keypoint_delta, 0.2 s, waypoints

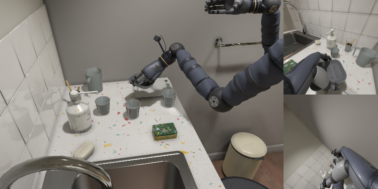R 313 178 883, -81 14 -56, -58 -9 81, 96, tips 15 -12 123, 21 106 124, 4 106 125, -13 107 122, -28 104 102. L -14 504 871, -52 78 36, 58 0 82, 82, tips 15 0 125, 24 -99 125, 6 -96 125, -10 -43 55, -22 -41 51. Camera 638, 0 57 82, 100 1 0

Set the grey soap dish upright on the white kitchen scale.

R500500500 L514501542513501496514502534t501477501i499514502m500512500r500500500l500500500
